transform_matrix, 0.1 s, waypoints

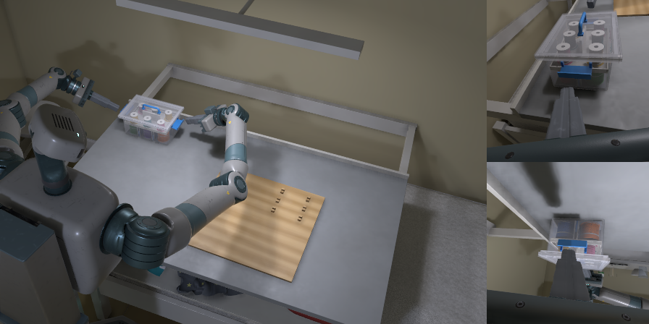R 807 96 112, 10 85 -51, -99 12 1, 0. L 769 434 66, 36 -79 -50, -91 -41 0, 0. Base. Camera -547 -786 1431, 65 31 -69, 46 -89 4
right matrix: -0.069 -0.992 0.103 0.807 -0.510 0.124 0.851 0.096 -0.858 0.006 -0.514 0.112; gripper: 0.000
left matrix: 0.210 -0.910 0.358 0.769 -0.455 -0.415 -0.788 0.434 0.865 0.003 -0.501 0.066; gripper: 0.000
base: 0.000 0.000 0.000

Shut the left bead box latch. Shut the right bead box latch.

right matrix: -0.085 -0.987 0.140 0.814 -0.494 0.163 0.854 0.099 -0.865 0.003 -0.501 0.070
left matrix: 0.210 -0.910 0.358 0.768 -0.455 -0.415 -0.788 0.434 0.865 0.003 -0.502 0.068
base: 0.000 0.000 0.001
